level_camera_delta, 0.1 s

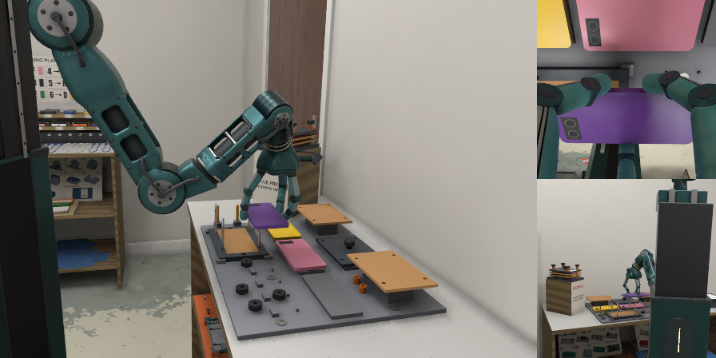R 29 301 922, 0 100 0, -26 1 -97, 68, tips 0 -25 153, 22 13 153, -65 38 155. Base. Camera 425, 1 24 97, 100 -3 0

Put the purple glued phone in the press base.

R467500539500500501485t500503499i498499500m508495502 B500500500
